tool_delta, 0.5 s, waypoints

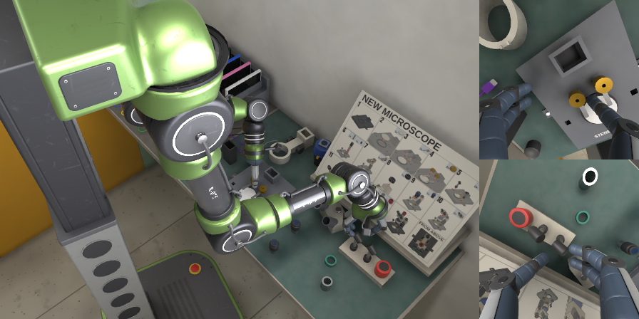R 333 1146 665, 0 100 0, -98 0 18, 30, tips 0 -24 146, 12 23 147, -12 23 146. L 40 1220 928, 0 100 4, 5 4 -100, 84, tips 0 51 145, 12 -50 147, -12 -50 147. Base. Camera 1991, 0 78 63, 100 0 0

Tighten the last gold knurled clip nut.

R500499500500500500499t500500500i500501500m500499500 L490487500500500500501t500500500i500500500m500500500 B500500500
